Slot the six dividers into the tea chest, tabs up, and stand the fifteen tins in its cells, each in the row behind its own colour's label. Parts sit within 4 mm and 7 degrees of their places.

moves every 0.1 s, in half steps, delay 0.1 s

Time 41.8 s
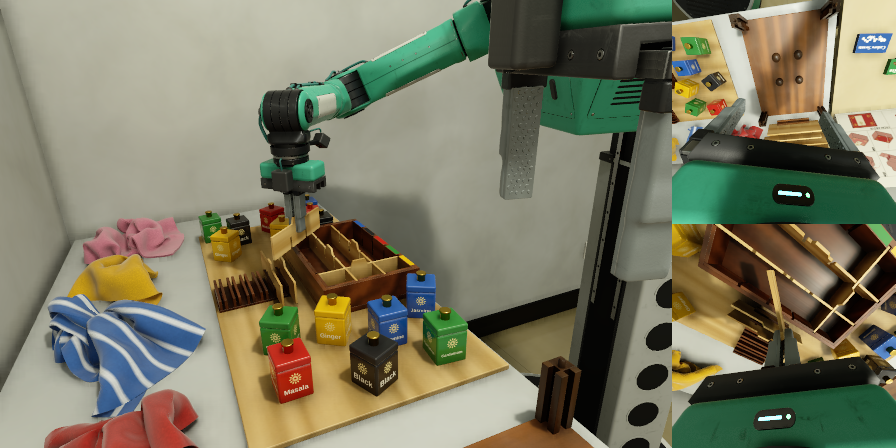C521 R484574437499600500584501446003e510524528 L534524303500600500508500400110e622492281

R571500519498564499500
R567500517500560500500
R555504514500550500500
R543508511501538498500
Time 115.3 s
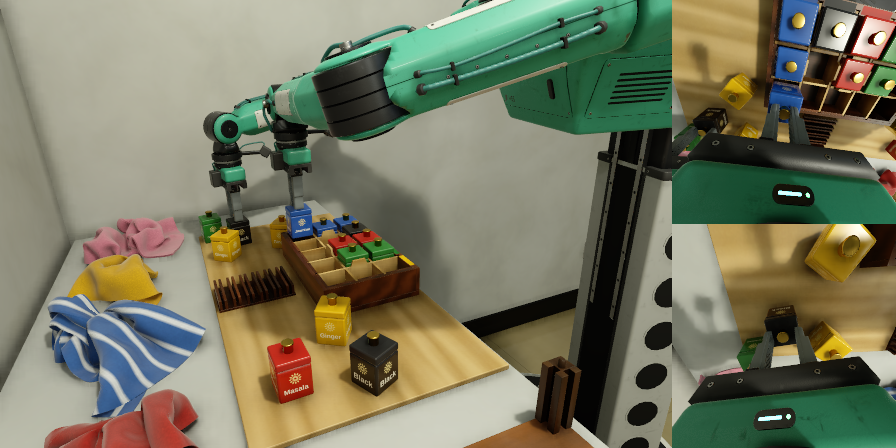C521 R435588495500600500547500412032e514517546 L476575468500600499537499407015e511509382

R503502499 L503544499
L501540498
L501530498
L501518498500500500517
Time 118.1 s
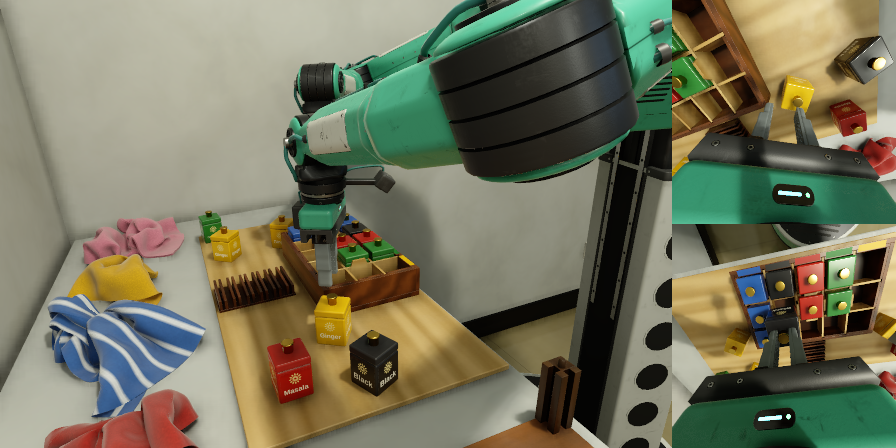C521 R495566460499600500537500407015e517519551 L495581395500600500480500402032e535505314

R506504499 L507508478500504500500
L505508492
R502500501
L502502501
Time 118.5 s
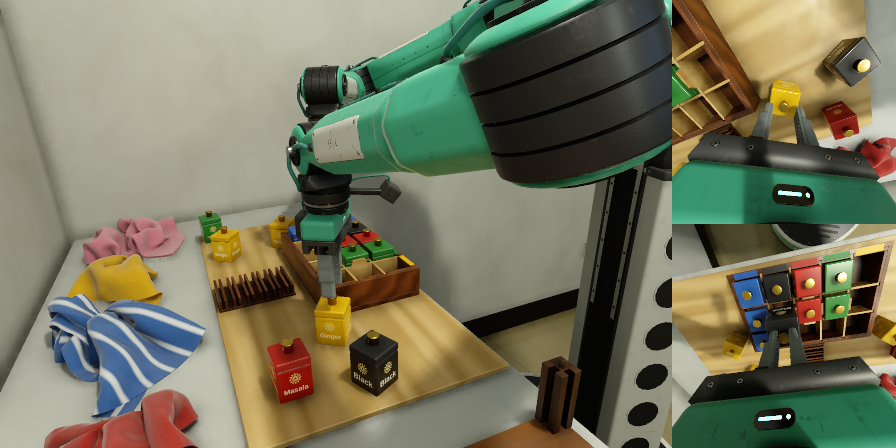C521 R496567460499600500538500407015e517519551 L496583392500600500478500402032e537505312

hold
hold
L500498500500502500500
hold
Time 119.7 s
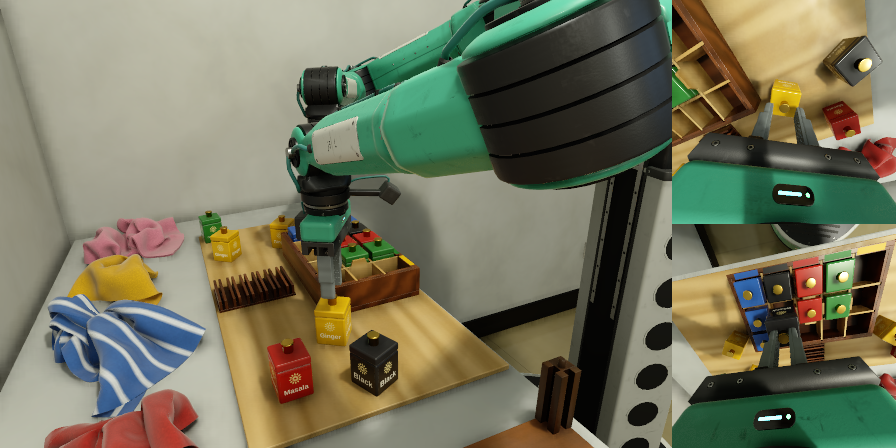C521 R495567460499600500537500407015e517519551 L495583392500600500477500403032e537505312

hold
R502508501 L500510500
R500520500 L500520500
R500532500 L502522501
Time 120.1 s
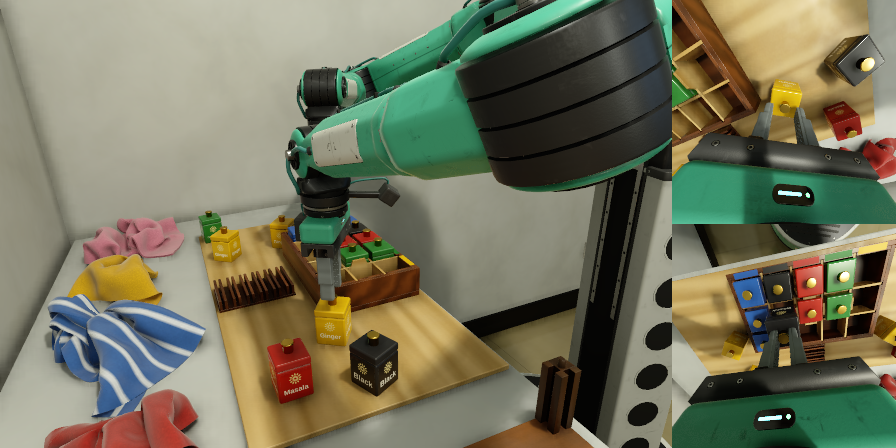C521 R495569460499600500537500407015e518520551 L495586392500600500477500403032e537507312

R502542501 L502518501
R502546501 L502514501
R502546501 L502508501500500500468
R502544501 L502502501
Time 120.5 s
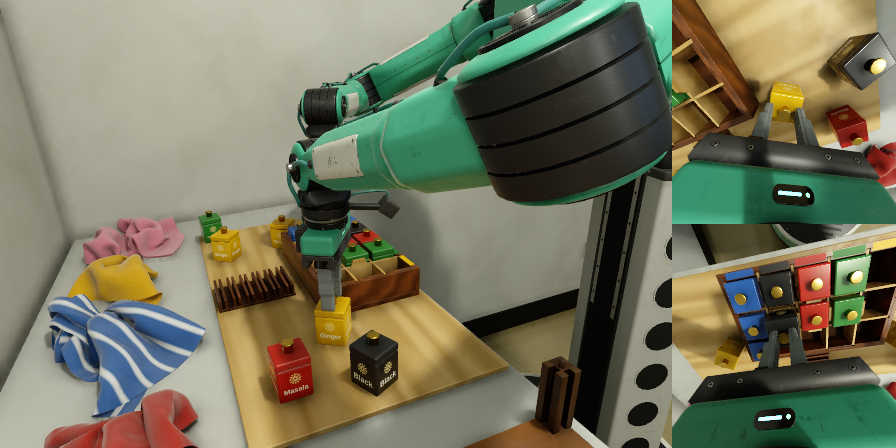C521 R495579460500600500538500407015e519524551 L495589392500600500477500403029e537508313

R503542499 L502500501
R503530499
R502518501500500500517
R502508501
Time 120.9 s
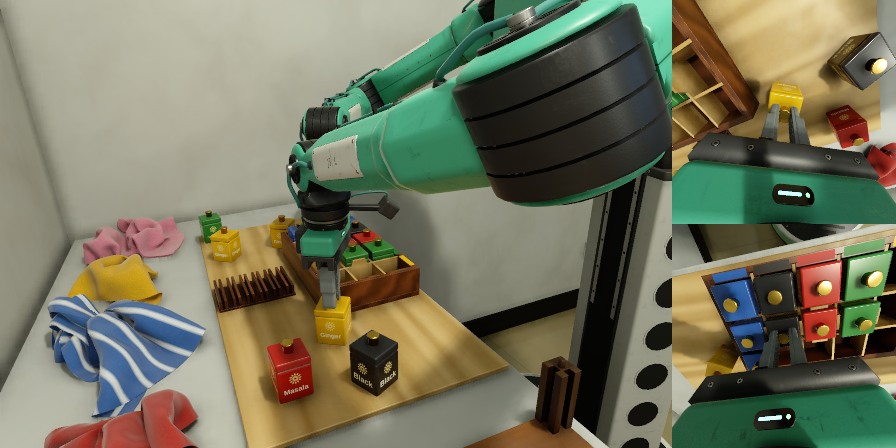C521 R495586460500600500538500407027e521527550 L495589392500600500477500403015e537508313

R502504501 L502494501
L502470501
L502440501
R503498499 L503414502500498500500e495460492
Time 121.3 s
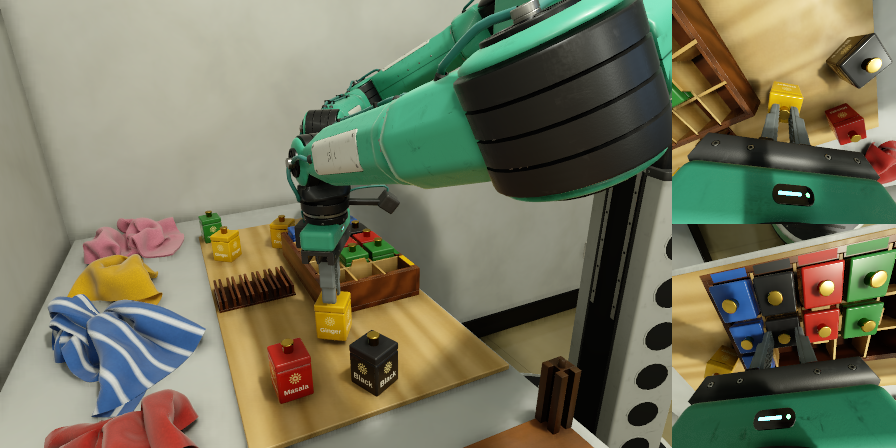C521 R495586460500600500538500407032e521528550 L495583392500600500477500403015e537506312

R502494501 L508404505498496499500e493452493
R502478501 L521416523498488499500e487462501
R497464505500502500500 L536438544500478500500
R485470516500510500500 L550466563500470500500
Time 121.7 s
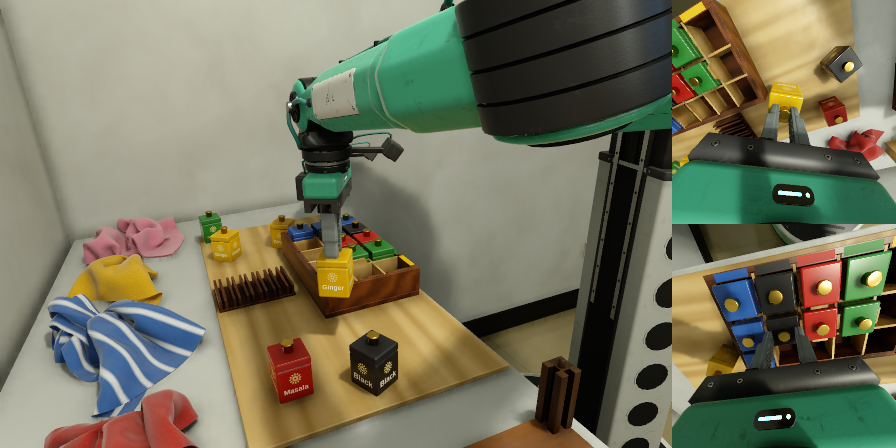C521 R495582461500600500537500407032e520526551 L499566397500600500486500401015e535498312

R472486529500520500500 L560486574500464500500
R455496545500530500500e507484523 L564498579498462499500
R441498555500536500500 L564498579500460500500
R436498559500538500500 L561498575500462500500
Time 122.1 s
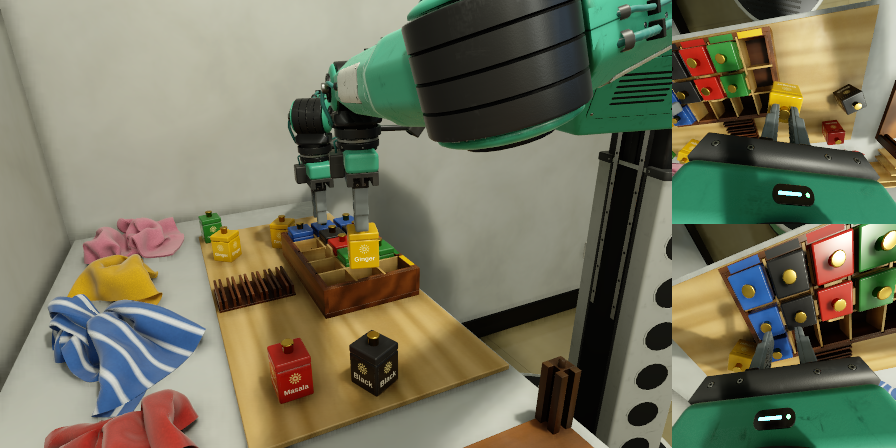C521 R485581469500600500518500402032e522523555 L511565413500600499514499401015e527502323

R439500558500540500500 L555498566500466500500
R440498557500538500500 L547500553500474500500
R444498554502536501500 L537504543501480498500
R452498545501532503500 L523506527500486500500e487508527
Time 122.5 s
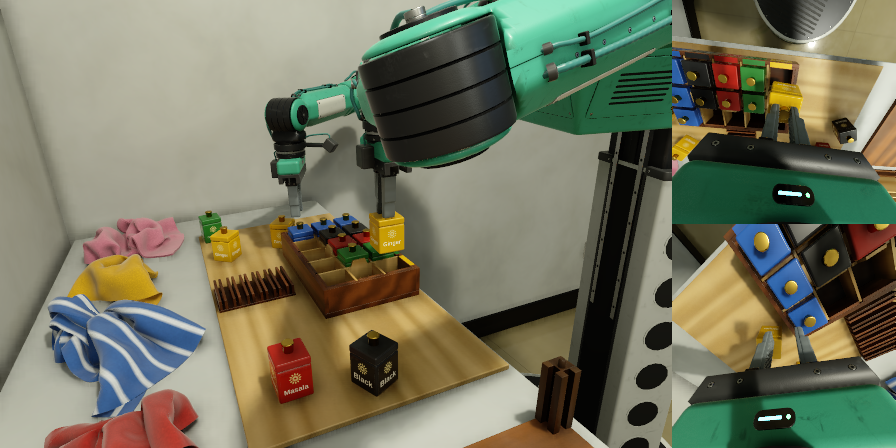C521 R472581481501600500490500400032e524522559 L521565425500600499534499406015e522508333

R460500536501526503500 L515508514500490500500
R471504527500520500500 L508506505
R481506519500514500500 L504504500
R491506511
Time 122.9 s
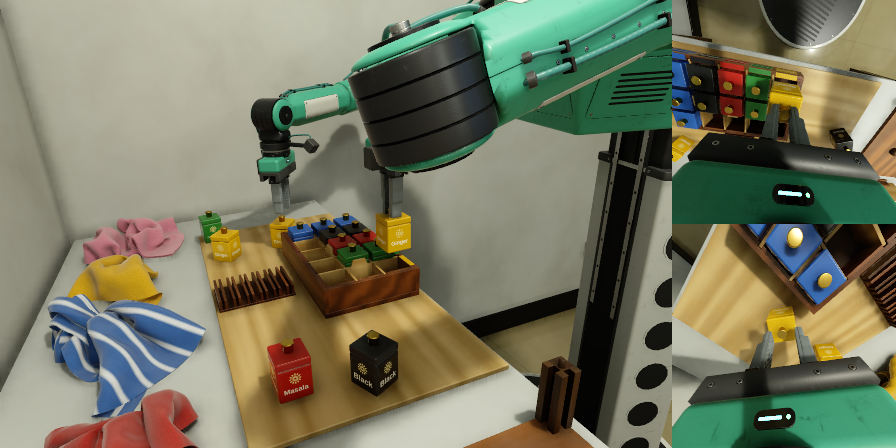C521 R465582487500600500474500403032e524522560 L523567428500600499538499407015e521508336

R498504503 L503500499
R501504498
hold
hold
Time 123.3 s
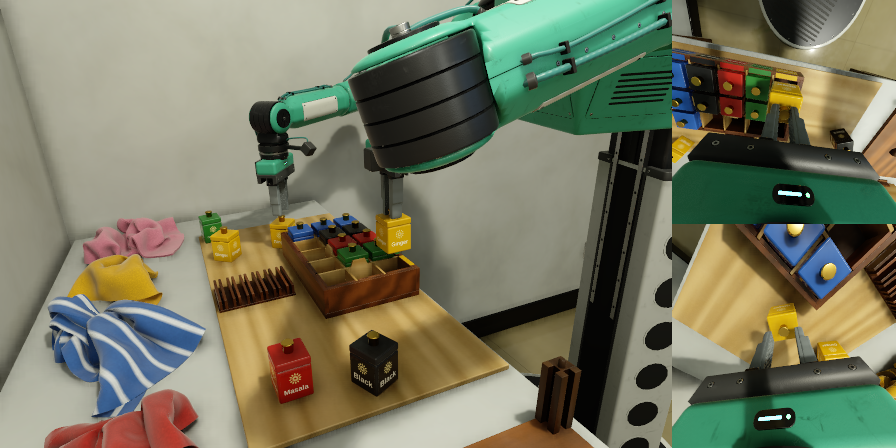C521 R464583488500600500474500403032e524522560 L523567428500600499538499407015e521508336

R503498499
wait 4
R501498498 L502498497
hold
hold
hold
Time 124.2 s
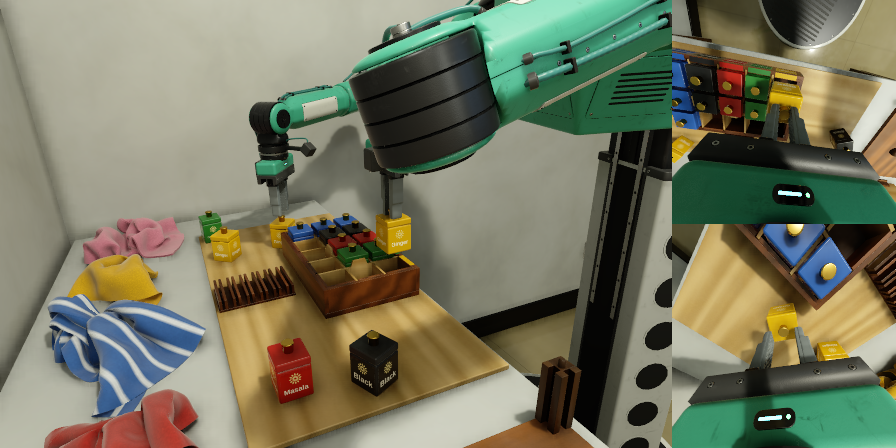C521 R464583488500600500474500403032e524522560 L523567427500600499538499407015e521508336

R503508499 L499500497
R503518499 L497502498500502500500
R503522499 L497512498
R500518500 L499524497
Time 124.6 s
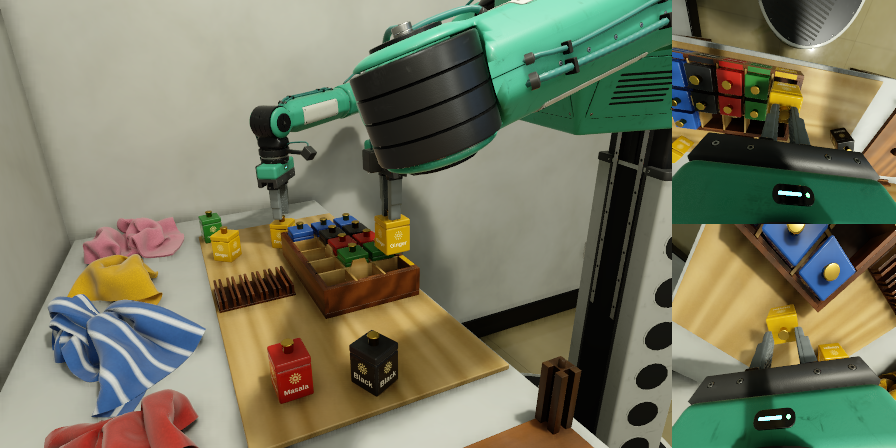C521 R464586488500600500474500403032e525523559 L522568427500600499537499407015e521509335

R500514500 L501536498
R503508499500500500468 L501542498
L503544499
R503500499 L503542499
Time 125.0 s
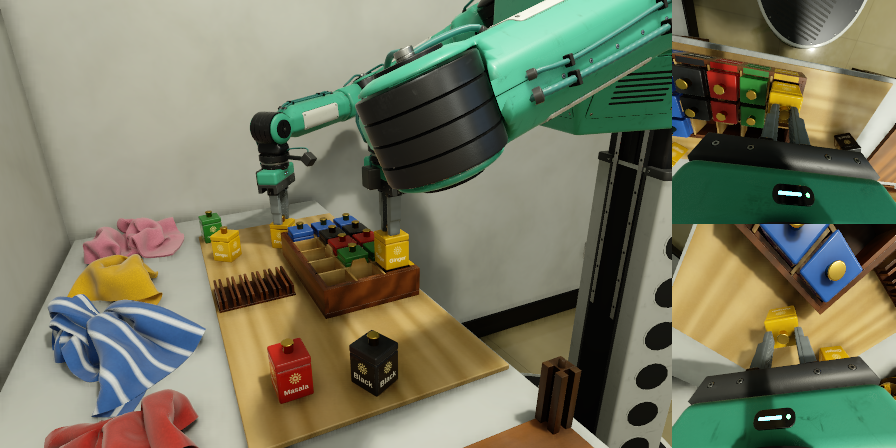C521 R464588488500600500474500403020e525524559 L522576427500600499537499407015e523512335

L502542501
L500540500
R501500498 L501528498
R501494498 L501518498502500501517
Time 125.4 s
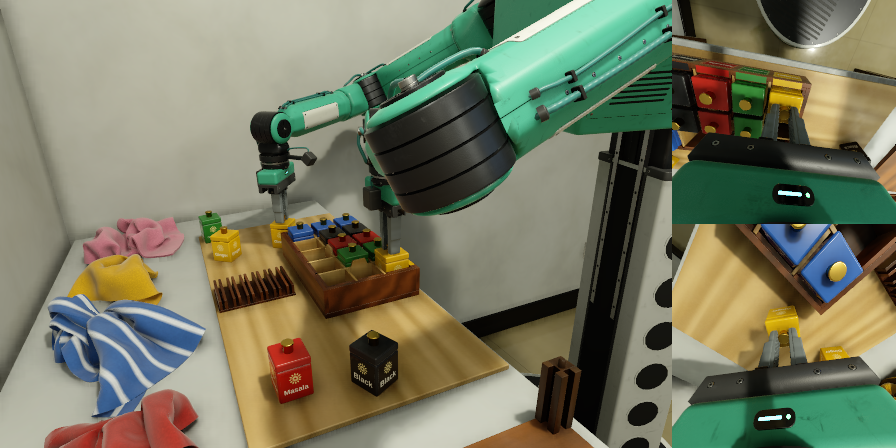C521 R465588488500600500474500403015e525524559 L522585427500600499537499407015e524518336

R501472498 L501508498e500498500
R501442498 L503502499
R502412497e486462507
R508400491500498500500
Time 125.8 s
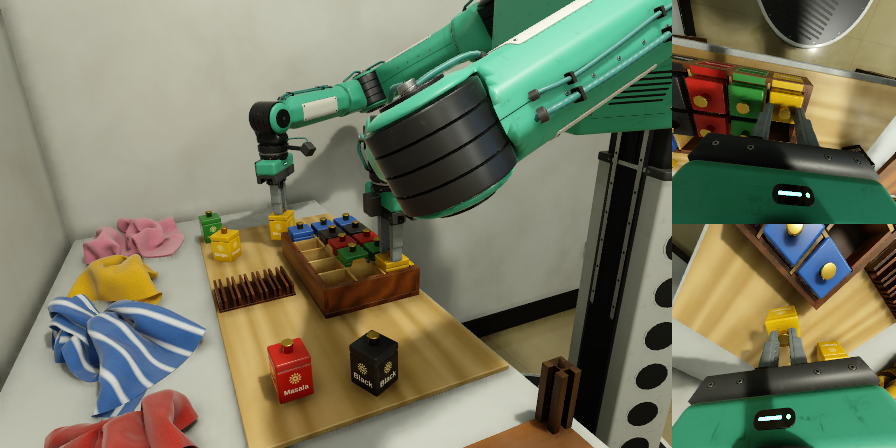C521 R464578488500600500474500403015e524520560 L522587427500600499537500407032e525518336

R521414471500492500500
R536440447500486500500 L501492498
R552466426500480500500 L500478496
R560484413500476500500 L499464490500498500500
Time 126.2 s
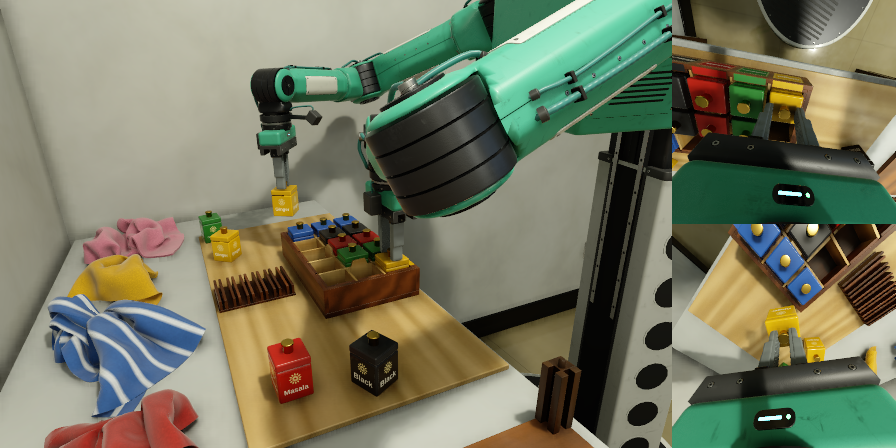C521 R470565480500600500481500402015e521516560 L522586427500600500537500407032e524518336

R565496406500474500500 L497472472500494500500
R566498404500474500500e472512444 L491486447500490500500
R567498405500474500500e470510438 L485496419500484500500
R567496405500474500500e472512432 L481498400500480500500
